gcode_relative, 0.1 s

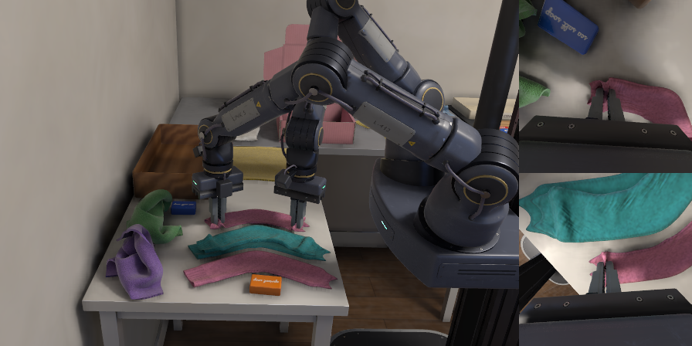R 364 -15 784, 0 0 -100, 90 -44 0, 3. L 554 -24 785, 1 0 -100, -88 -48 -1, 7. Base. Camera 489 971 1371, -3 -91 -42, -100 2 3

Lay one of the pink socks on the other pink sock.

T1 G91 G1 X0.0 Y0.0 Z0.0 A0.0 B0.0 C0.0 S0.7
T2 G91 G1 X0.0 Y0.0 Z0.0 A0.0 B0.0 C0.0 S0.0
